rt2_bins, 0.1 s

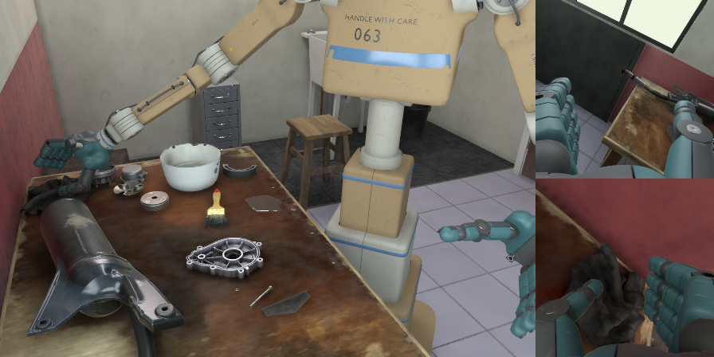R 442 -852 95, 41 -71 -57, -29 -69 66, 70, tips 0 -49 180, 43 46 183, 14 46 183, -14 46 183, -43 46 183. L 541 304 187, 87 -48 -13, -39 -82 41, 156, tips 0 97 180, 43 -93 183, 14 -93 183, -14 -93 183, -43 -93 183. Camera 1283 212 700, -81 -37 -46, -42 91 0

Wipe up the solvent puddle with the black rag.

0 128 129 127 129 128 127 141 128 128 128 128 128 128 128 128 128 128 128 128 128 128 128 128 128 128 128 128 128 0 128 128 128 128 128 128 128 128 128 128 128 128 128 128 128
